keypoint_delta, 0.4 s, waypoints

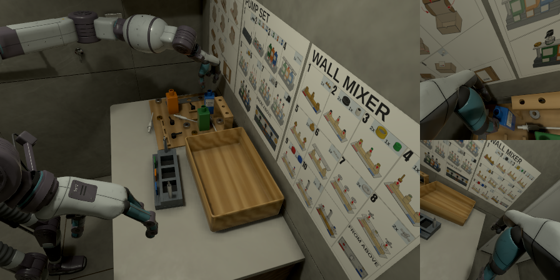R -183 500 264, 1 100 0, 99 -1 12, 119, tips 21 -14 152, 30 130 154, 6 130 154. L 12 650 1075, 1 100 -1, -74 0 -67, 31, tips 21 -21 154, 22 -91 155, 8 -54 93. Camera 1711, 2 69 72, 100 -2 0

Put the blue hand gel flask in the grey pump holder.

R500501500500499499500499500t500500500i500500500m500500500 L500513501507500508495500497t500493500i501505500m500500501
